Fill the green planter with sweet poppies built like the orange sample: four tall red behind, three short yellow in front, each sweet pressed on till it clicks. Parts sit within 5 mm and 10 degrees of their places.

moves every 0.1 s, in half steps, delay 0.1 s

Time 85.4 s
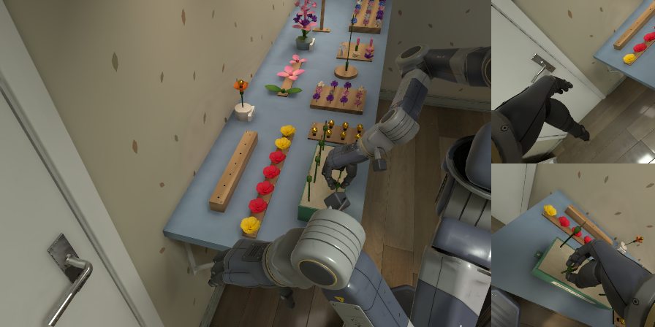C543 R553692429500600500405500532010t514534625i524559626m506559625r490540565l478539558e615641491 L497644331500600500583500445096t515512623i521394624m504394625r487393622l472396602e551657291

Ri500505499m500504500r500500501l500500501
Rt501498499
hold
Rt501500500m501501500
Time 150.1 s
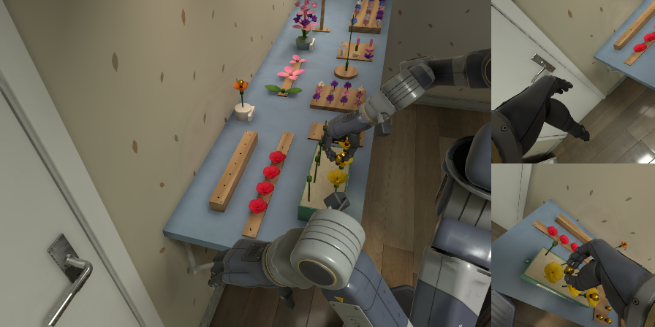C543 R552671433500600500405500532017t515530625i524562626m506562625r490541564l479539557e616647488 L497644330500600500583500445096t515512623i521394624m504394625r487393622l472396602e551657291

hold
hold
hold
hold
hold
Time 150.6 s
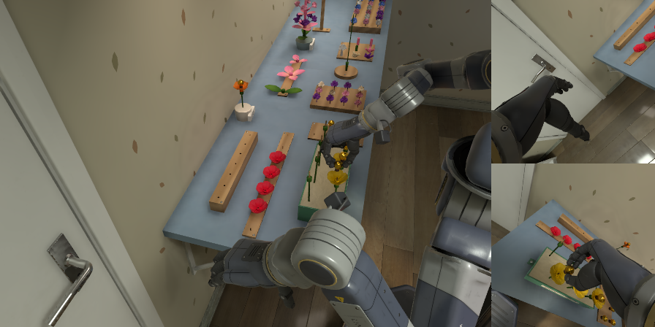C543 R552673431500600500405500532017t515530625i524562626m506562625r490541564l479539557e615648487 L497644331500600500583500445096t515512623i521394624m504394625r487393622l472396602e551657291

hold
R503516495494500499500
R503530491490500498500
R503524495
R502512500498500500500
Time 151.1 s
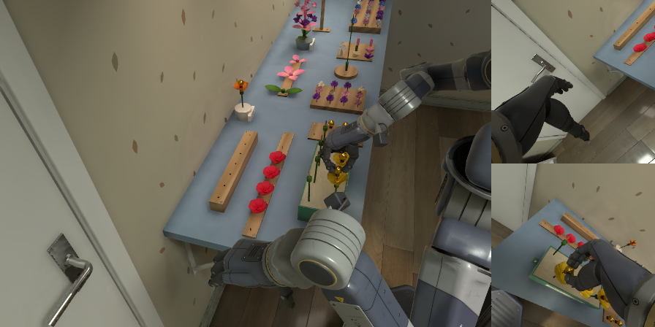C543 R552677429501600495405503532017t515530625i524562626m506562625r490541564l479539557e617650486 L497644331500600500583500445096t515512623i521394624m504394625r487393622l472396602e551657291

R502508502
R502508500
hold
R504502499
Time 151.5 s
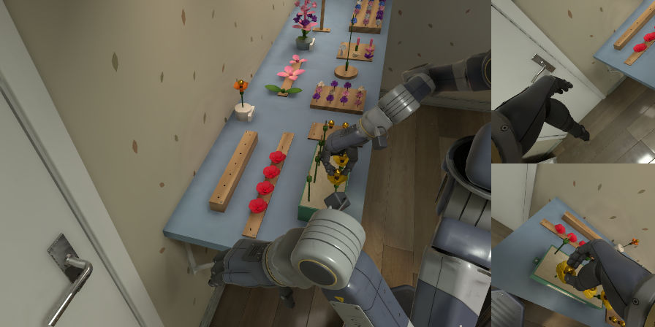C543 R552679429501600495405503532017t515530625i524562626m506562625r490541564l479539557e619651486 L497644331500600500583500445096t515512623i521394624m504394625r487393622l472396602e551657291

hold
hold
R502502500t501505499i499497499m500499500
R504504499t502513496i499493498m500495498r500500499l500501499
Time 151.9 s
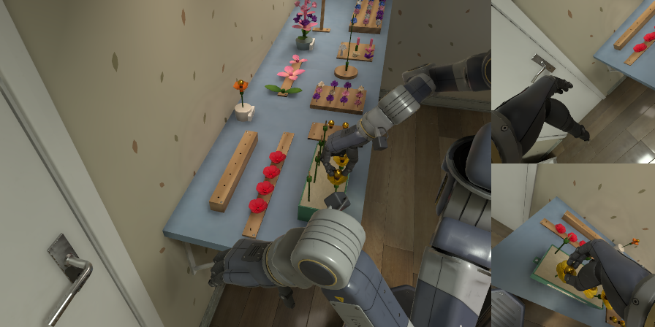C543 R552680429501600495405503532017t515530625i524562626m506562625r490541564l479539557e620651486 L497644331500600500583500445096t515512623i521394624m504394625r487393622l472396602e551657291

R506502501t503522492i498489496m500491496r500500497l500500498
R508500501t504526490i498486495m499488495l500500498
R506502501r500500497l500500498
R504504499i497486495r500500497l500501498
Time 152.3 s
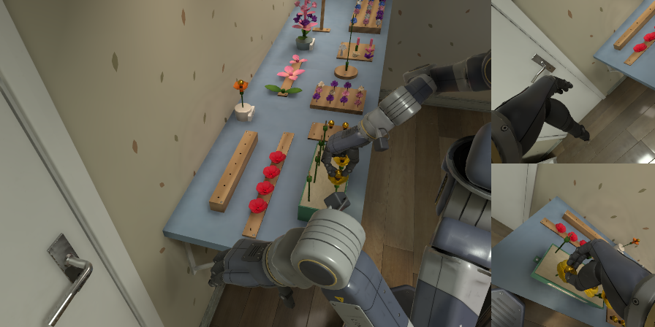C543 R553680429501600495405503532013t516533624i524561625m506560624r490541561l479539555e620652486 L497644331500600500583500445096t515512623i521394624m504394625r487393622l472396602e551657291

R502510500i497486495l501501498
R502514500r500501497l500501498e505498503
R502514502l500501498
R502514502
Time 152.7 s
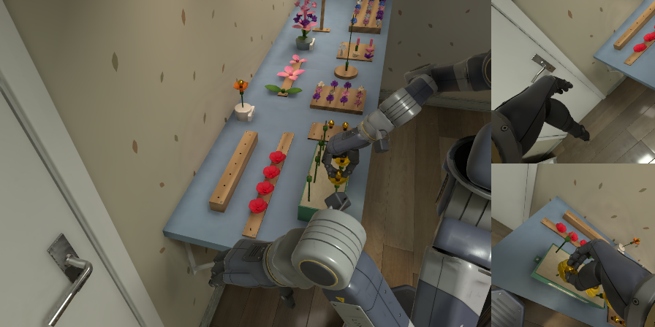C543 R553681429501600495405502532012t516533624i523561625m505559624r490541558l479541553e621652486 L497644330500600500583500445096t515512623i521394624m504394625r487393622l472396602e551657291

R502506502t503524491r499501498l500501498
R502500502
R502500500
hold
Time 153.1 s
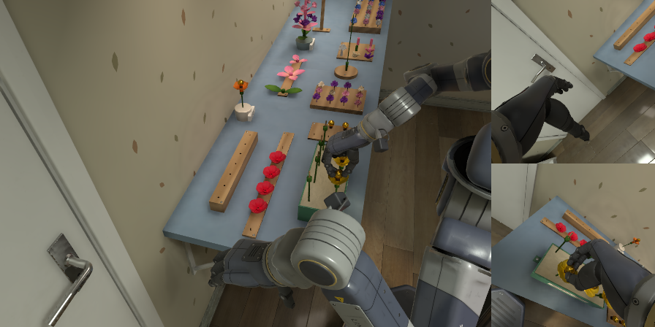C543 R553681429501600495405503532012t516533624i524561625m505559624r490542556l478542551e621651486 L497644331500600500583500445096t515512623i521394624m504394625r487393622l472396602e551657291

R504500499
hold
hold
R502500500501500496500t501521493i498487496m501492497r500501500
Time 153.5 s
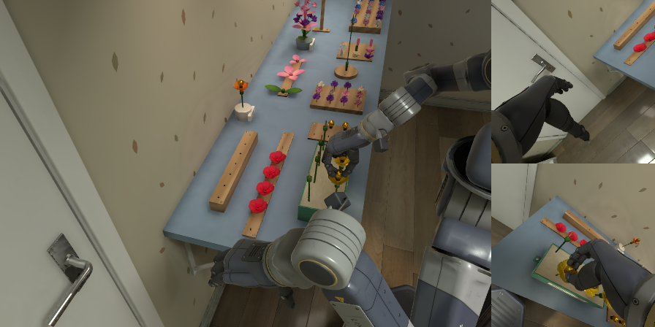C543 R553681429501600495405503532012t516533624i524561625m505559624r490542556l478542551e621651486 L497644331500600500583500445096t515512623i521394624m504394625r487393622l472396602e551657291

R500498502504500489500t501516495i499490497m501494498
R500498502506500487500t500512496i499492497m501496498
R502498500506500489500t501510497i499494498m500497499
R502500500505500493500t501508498m500498499
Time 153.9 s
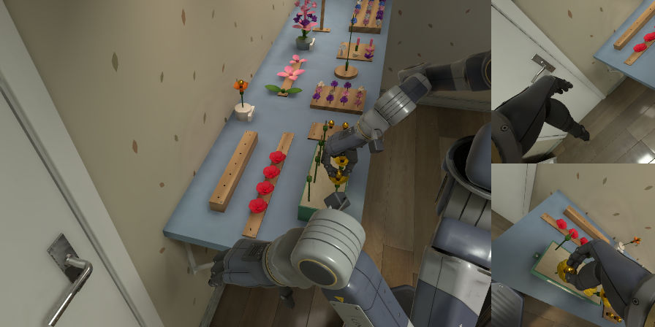C543 R553681430509600498406509532013t515532624i524560625m507560625r490543556l478542551e616650485 L497644331500600500583500445096t515512623i521394624m504394625r487393622l472396602e551657291

R502502500t501507499i499496499
R504502501t502506499m500499500l500500501
Rt501505499i499497499
Rt500502499i500499500l501500500
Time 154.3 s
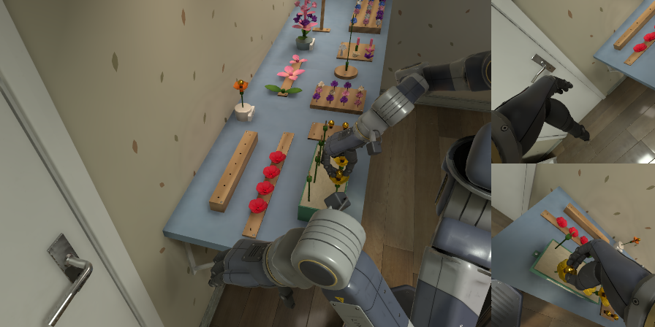C543 R553681430511599500406510533014t515531625i524560625m506561625r490543556l478542551e614650485 L497644330500600500583500445096t515512623i521394624m504394625r487393622l472396602e551657291

Rt500499500i500501500m500501500l500500499
Rt500498500i500502500m500502500
Rt500498500i500503500m500503500
Ri500502500
hold
Rm500501500r500500503l501499503
Rt501500500r500498506l501497504
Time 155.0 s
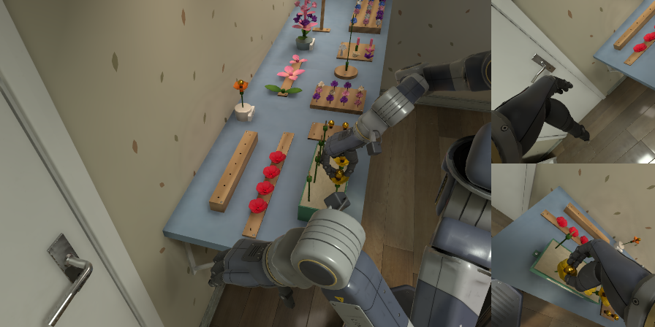C543 R553681430511599500406510532020t514528625i524564625m506564625r490543556l478542550e614650485 L497644331500600500583500445096t515512623i521394624m504394625r487393622l472396602e551657291

Ri499501500m500501500r500499504l501499504
Rr500498505l500499503
Rt500501500r500499505l500500502
hold
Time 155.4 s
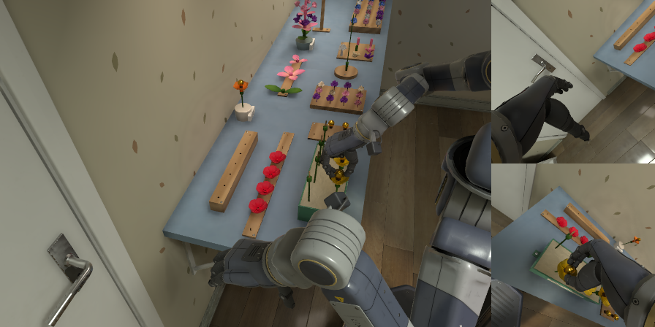C543 R553681430511599500406510532021t515528625i524565625m506565625r490541562l478540555e614650485 L497644331500600500583500445096t515512623i521394624m504394625r487393622l472396602e551657291

Rt500497500i500504500m500504500l501500502
R502496500r500500501
R502492500
R502478500l500500502
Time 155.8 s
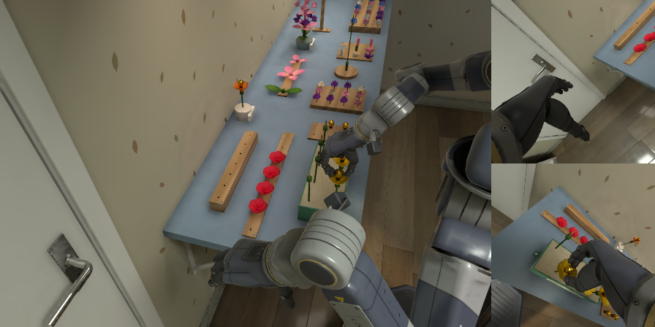C543 R553681430511599500406510533027t515526625i523568625m507568625r490541566l479540557e614650485 L497644331500600500583500445096t515512623i521394624m504394625r487393622l472396602e551657291

R502460502t500496500i500503500m500503500
R497436509t500488500i500511500m500511500e471472507
R489418518500502502500t500482500i500518500m500518500e465444520
R476422538e481432531
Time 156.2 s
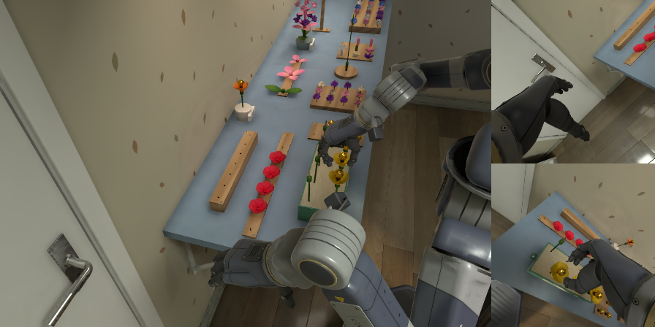C543 R552670431511599500406510533041t515519625i524575625m507575626r490540566l478540559e610646485 L497644331500600500583500445096t515512623i521394624m504394625r487393622l472396602e551657291

R463440558500502502500e505448530
R451472572499504504500e524476523
R444502582e535496519
R444526584501502504500e536510511
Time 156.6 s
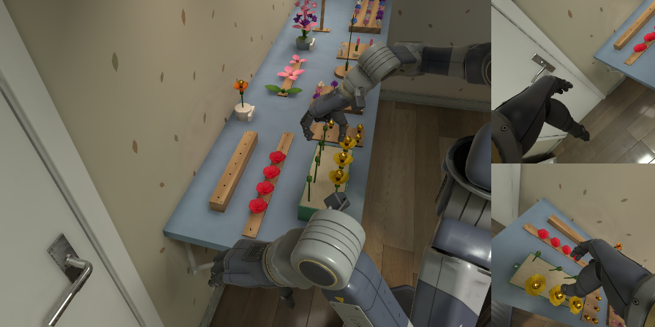C543 R542660444509600499407508535064t515507625i524587625m507587625r490540566l478540559e609635491 L497644331500600500583500445096t515512623i521394624m504394625r487393622l472396602e551657291

R448544579501504506500e532530497
R451558572501504506500e529540491
R454568568501502506500e523534490
R459576563503502506500e519530489
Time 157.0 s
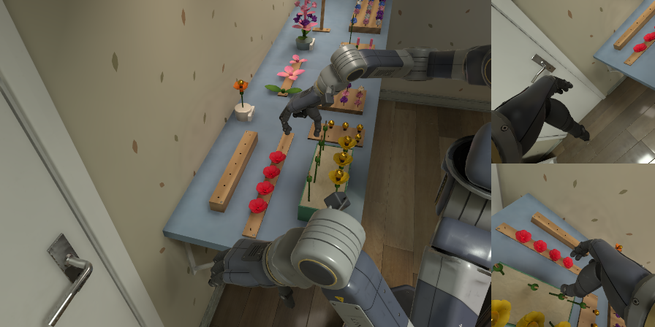C543 R530670461506600499407506537065t515507624i523587625m507587625r490540566l478540559e616640491 L497644331500600500583500445096t515512623i521394624m504394625r487393622l472396602e551657291

R463582558503504506500e514530486
R466586552501504506500e508530485
R469590545e503530483
R472590541501502504500e499528480
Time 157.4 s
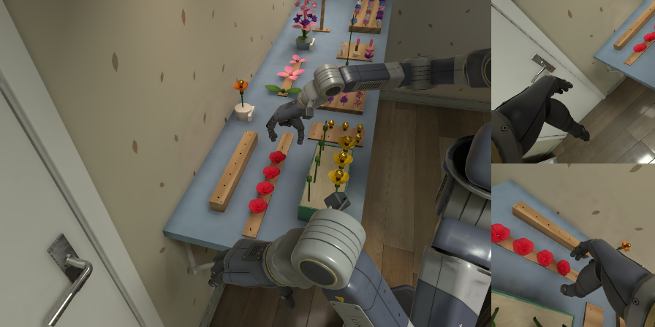C543 R521688474503600499408503539065t515507624i523587625m507587625r490540566l478540559e619646489 L497644331500600500583500445096t515512623i521394624m504394625r487393622l472396602e551657291

R477584534501502506500e497526480
R485564521
R493544509501502504500
R499522504
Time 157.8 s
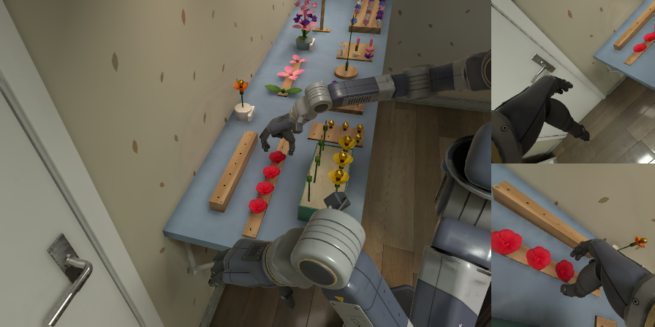C543 R516704481501600500408501540065t515507624i523587625m507587625r490540566l478540559e618651485 L497644331500600500583500445096t515512623i521394624m504394625r487393622l472396602e551657291

hold
hold
hold
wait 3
R502516500
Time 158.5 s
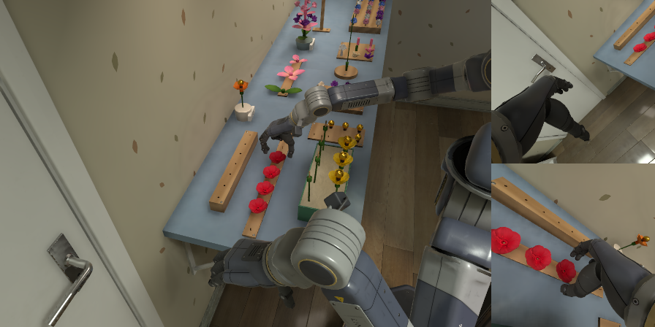C543 R516706481500600500409500541065t515507624i523587625m507587625r490540566l478540559e618653484 L497644331500600500583500445096t515512623i521394624m504394625r487393622l472396602e551657291

R502534502t500504500i500495500m500496500
R500536502t500512500i500488500m500488500
R502530500t501510499i500495500m500495499r500500499
R502516500t500501500i500498500m500498500r500500501
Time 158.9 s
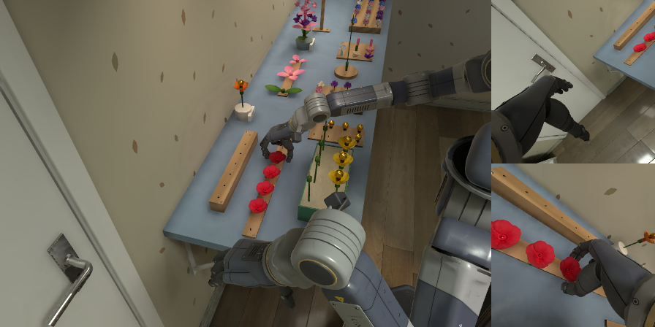C543 R516712481500600500409500541051t515514625i524579625m507580626r490540566l478540559e618655483 L497644331500600500583500445096t515512623i521394624m504394625r487393622l472396602e551657291

R502504500t500503500i500497500m500497500
Rt501512499i500492500m500492499r500500499l501500499
Rt500502500i500497500m500497500r500499500l501499501
Rt500509499i500495499m500495499r500500499l500499500
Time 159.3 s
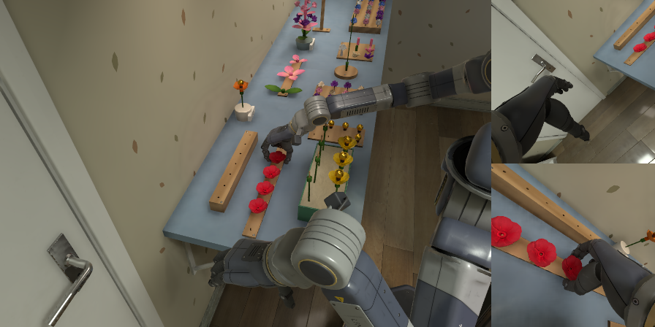C543 R516714481500600500409500540037t516522624i524574625m507575625r490540566l479540559e618655482 L497644331500600500583500445096t515512623i521394624m504394625r487393622l472396602e551657291

Rt499496501i500501500m500501501r500500501l500500501
hold
hold
Rt500498500
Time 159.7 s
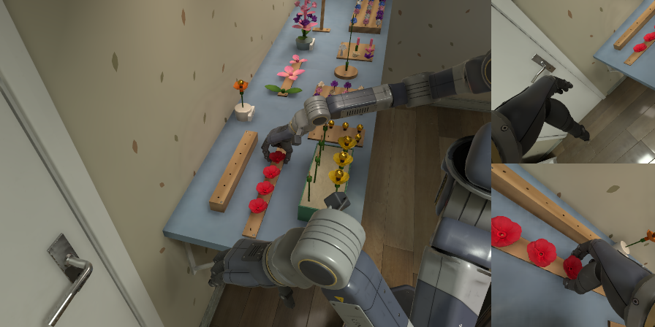C543 R516714481500600500409500541039t515520625i524574625m507575625r490540566l479539560e618655482 L497644331500600500583500445096t515512623i521394624m504394625r487393622l472396602e551657291

hold
R502498500
R502490500
R502478500e498486510
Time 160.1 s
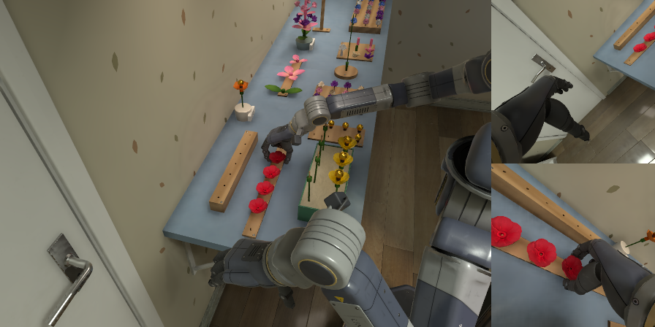C543 R516713481500600500409500540041t515519625i524575625m507575626r490540566l479539560e618655482 L497644331500600500583500445096t515512623i521394624m504394625r487393622l472396602e551657291

R504464499
R508454501
R518438499500502500500
R528420500
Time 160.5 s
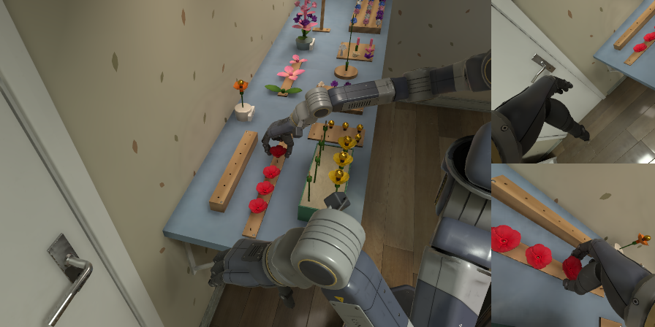C543 R517705481500600500409500541041t515519625i524575625m507575626r490540566l479539560e619653484 L497644331500600500583500445096t515512623i521394624m504394625r487393622l472396602e551657291

R542410497500504500500e524476525
R552406496e528472526
R560406495500502498500e532474523
R566410494500502498500e536474521
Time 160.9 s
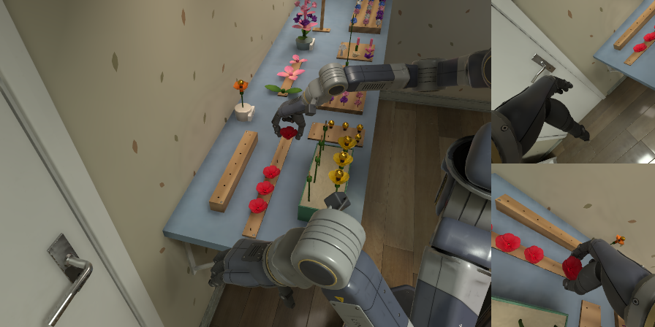C543 R526685480499600500410499543041t515519625i524575625m507575626r490540566l479539560e625648489 L497644331500600500583500445096t515512623i521394624m504394625r487393622l472396602e551657291

R572416495500504498500e537476518
R576424494e543480516
R576440494500502500500e548486511
R570460493500502500500
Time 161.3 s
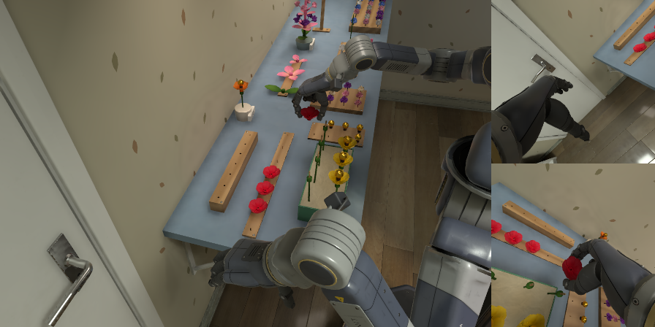C543 R542668479500600501411499545041t515519625i524575625m507575626r490540566l479539560e634644493 L497644331500600500583500445096t515512623i521394624m504394625r487393622l472396602e551657291

R554480496498504498500
R538496498
R520502499
hold
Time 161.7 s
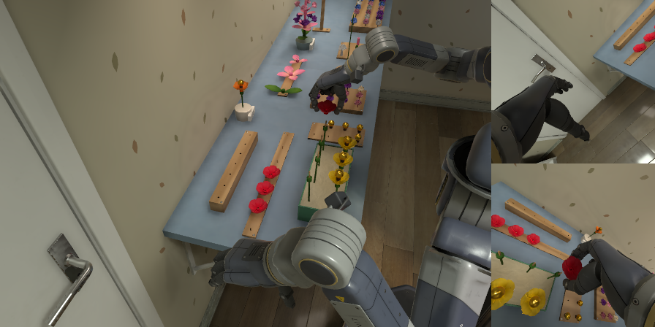C543 R552664478500600500412500547041t515519625i524575625m507575626r490540566l479539560e643644493 L497644331500600500583500445096t515512623i521394624m504394625r487393622l472396602e551657291

hold
hold
hold
hold
R501506496
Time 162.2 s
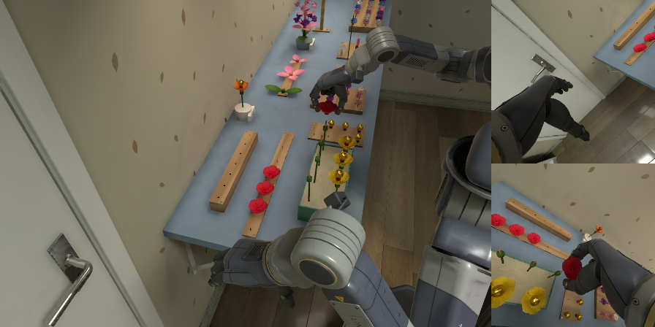C543 R552664478500600500412500547041t515519625i524575625m507575626r490540566l479539560e643644493 L497644331500600500583500445096t515512623i521394624m504394625r487393622l472396602e551657291

R501516494
R501520494
R501518496
R502514498
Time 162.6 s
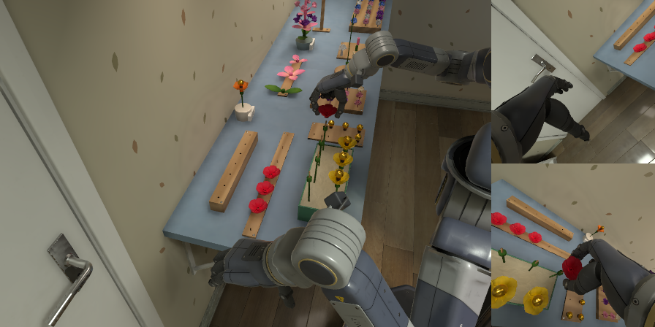C543 R552667478500600500412500547041t515519625i524575625m507575626r490540566l479539560e644646492 L497644331500600500583500445096t515512623i521394624m504394625r487393622l472396602e551657291

R502508500
R502508500
R502508500
hold
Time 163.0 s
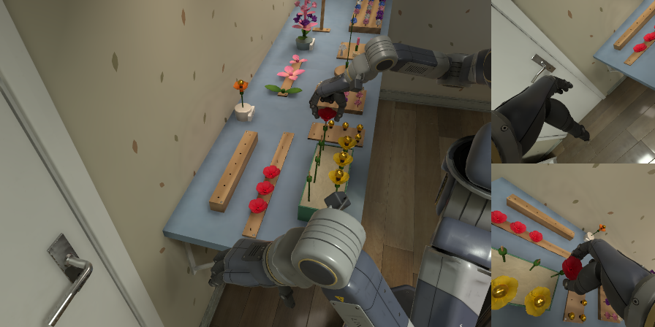C543 R552670477500600500412500547041t515519625i524575625m507575626r490540566l479539560e644647491 L497644331500600500583500445096t515512623i521394624m504394625r487393622l472396602e551657291

R502500500
hold
hold
R502506500
R502512500
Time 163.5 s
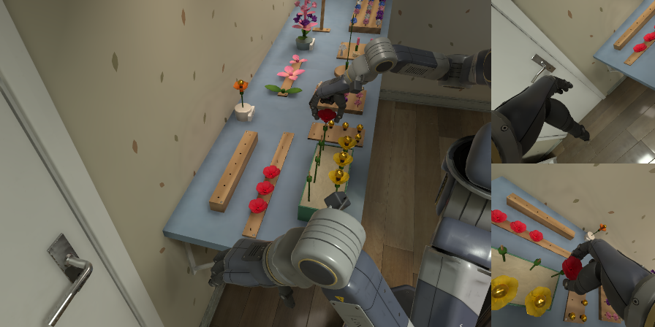C543 R552671477500600500412500547041t515519625i524575625m507575626r490540566l479539560e645648490 L497644331500600500583500445096t515512623i521394624m504394625r487393622l472396602e551657291

R502516502e506502497
R502518502t500496500i500504500m500503500
R502516500t500488500i500512500m500512500
R502512498
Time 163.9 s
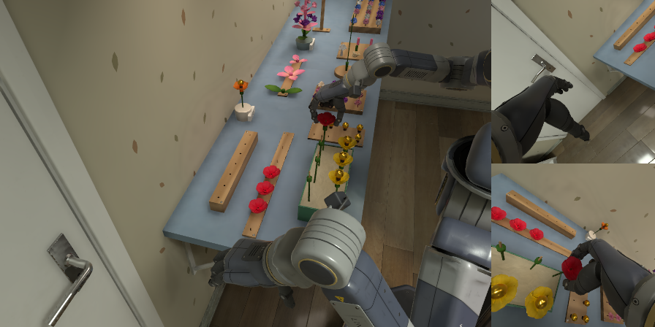C543 R552674478500600500412500547042t515518625i524575625m507576626r490540566l479539560e646649490 L497644331500600500583500445096t515512623i521394624m504394625r487393622l472396602e551657291

R502506500
hold
hold
R502500500
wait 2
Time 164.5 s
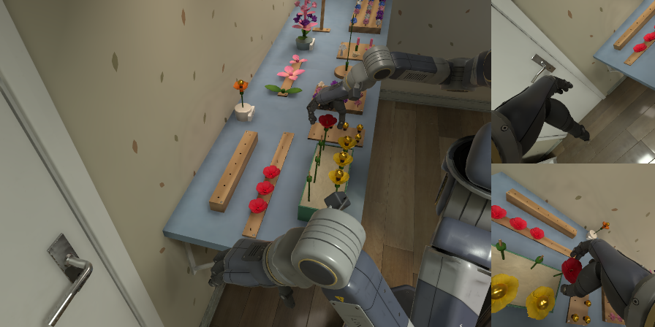C543 R552676477500600500412500547065t515507625i524586625m507587626r490540566l479539560e647650489 L497644331500600500583500445096t515512623i521394624m504394625r487393622l472396602e551657291

hold
R502480500
R500460500
R491452497
R478456491
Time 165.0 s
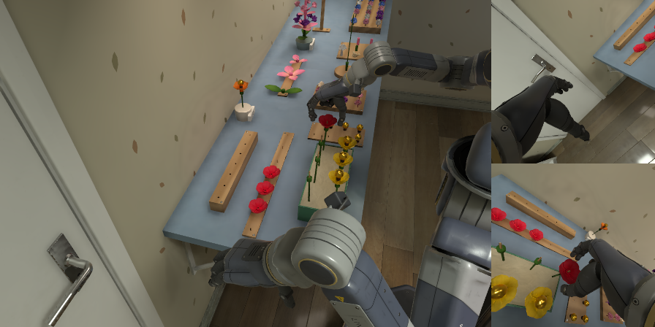C543 R552673478500600500412500547065t515507625i524586625m507587626r490540566l479539560e645648490 L497644331500600500583500445096t515512623i521394624m504394625r487393622l472396602e551657291

R447472482500498500500e432470519
R419494472e411474512
R408520468500496500500
R410544469
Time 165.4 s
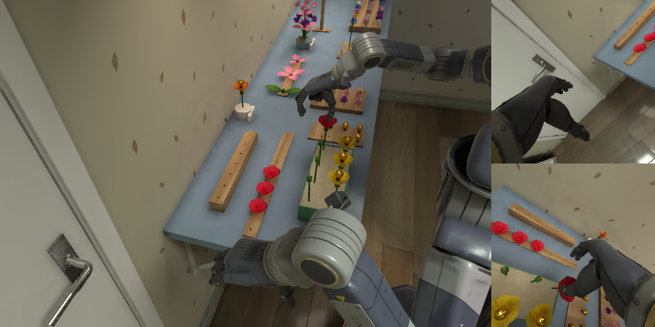C543 R543666475500600500411500546065t515507625i524586625m507587626r490540566l479539560e631642494 L498644331500600500583500445096t515512623i521394624m504394625r487393622l472396602e551657291

R421564474500498502500
R432578476500496502500e451520473
R440588481e461522474
R449594484500496502500e469528470
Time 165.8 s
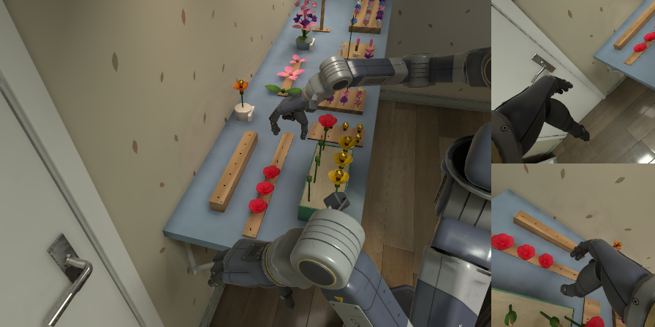C543 R522679468501600500410501543065t515507625i524586625m507587626r490540566l479539560e616645489 L497644331500600500583500445096t515512623i521394624m504394625r487393622l472396602e551657291

R459596486e477530469
R470590489500498502500e482526473
R481570493500498502500
R490546498500498502500
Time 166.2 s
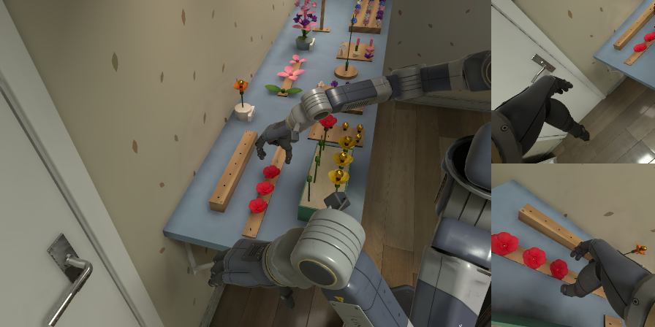C543 R512699464501600500409501541065t515507625i524586625m507587626r490540566l479539560e610650483 L497644331500600500583500445096t515512623i521394624m504394625r487393622l472396602e551657291

R498524500
hold
hold
hold
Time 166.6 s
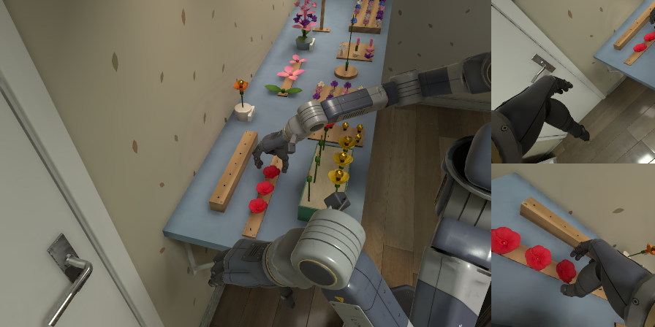C543 R510706464500600500409500541065t515507625i524586625m507587626r490540566l479539560e609652481 L497644331500600500583500445096t515512623i521394624m504394625r487393622l472396602e551657291

hold
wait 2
R502516500
R502534500t500504500i500496500m500496500
R502536500t500511500i500489500m500488500
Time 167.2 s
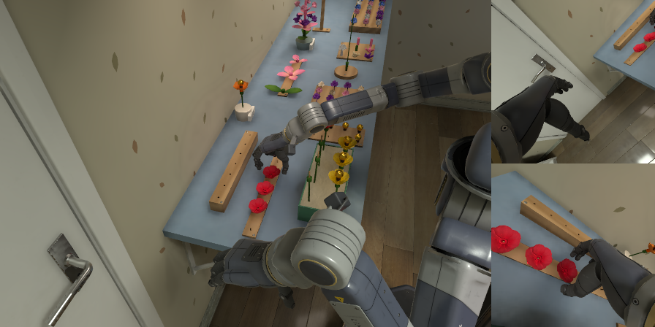C543 R510708464500600500409500541065t515507625i524586625m507587626r490540566l479539560e609653480 L497644331500600500583500445096t515512623i521394624m504394625r487393622l472396602e551657291

R502528502t500506500i500493500m500492500
R502516502t501509499i500495500m500496499r500500499l500500499
Rt500501500i500497500m500497500l500499500
Rt500503500l500499500
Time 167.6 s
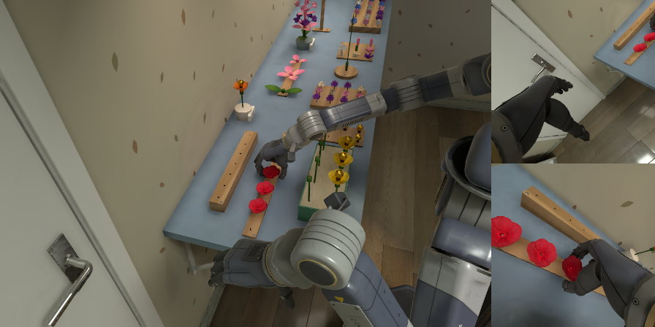C543 R510714464500600500409500540046t515516624i524578625m507578625r490540566l479539559e609655478 L497644331500600500583500445096t515512623i521394624m504394625r487393622l472396602e551657291

Rt500509499i500494499m500494499l500500499
Rt502524495i499488498m499488497r500500497l501501498
Rt500499500i500501500m500501500r500500501l500501500
Rt500493501i500504501m500504501r500500501l500500501
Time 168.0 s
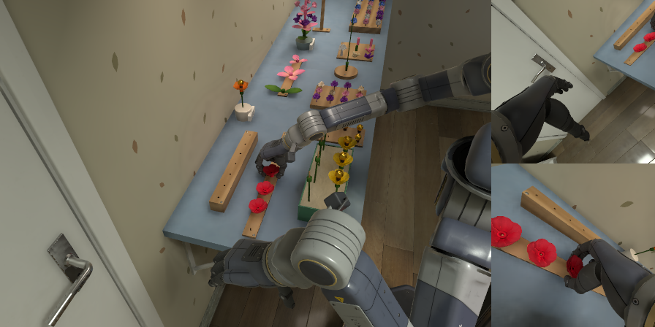C543 R510714464500600500409500541023t516531622i523569624m506569624r490540564l479539558e609655478 L497644331500600500583500445096t515512623i521394624m504394625r487393622l472396602e551657291

Rt499487502
hold
hold
hold
